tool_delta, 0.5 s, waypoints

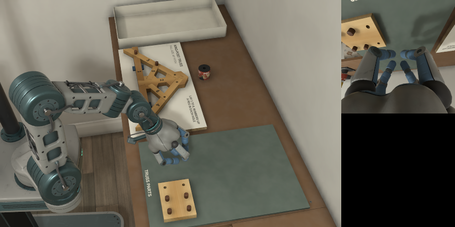R 12 1010 764, 46 89 4, 63 -36 69, 24, tips 0 -22 157, 21 0 157, 0 22 158, -21 0 157. Base. Camera 1115, -1 73 68, 100 2 0

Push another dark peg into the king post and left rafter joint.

R418430525542534501499t500500500i500500500m500499499r499500500 B500500500
